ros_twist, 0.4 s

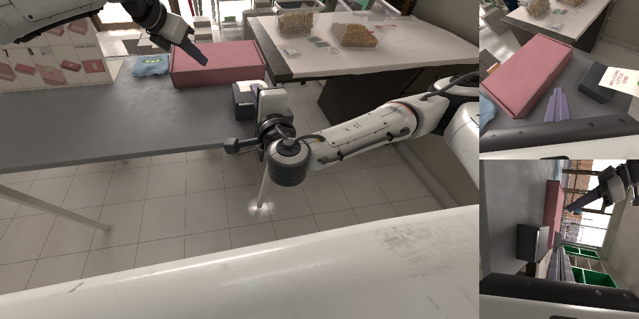R 527 -123 949, 99 -4 -16, 16 0 99, 0. L 703 4 948, 41 -49 -77, -76 -65 0, 0. Base. Head -10 56. Camera 140 -12 1218, 55 -10 -83, -18 -98 0

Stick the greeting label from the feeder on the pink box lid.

right_twist: {linear: {x: 0.012, y: 0.085, z: 0.033}, angular: {x: 0.03, y: 0.14, z: 0.00}}
right_gripper: {position: 0.000}
left_twist: {linear: {x: 0.000, y: 0.000, z: 0.000}, angular: {x: 0.00, y: 0.00, z: 0.00}}
left_gripper: {position: 0.004}
cmd_vel: {linear: {x: 0.000, y: 0.000}, angular: {z: 0.000}}
head: {pan: 0.00, tilt: 0.00}
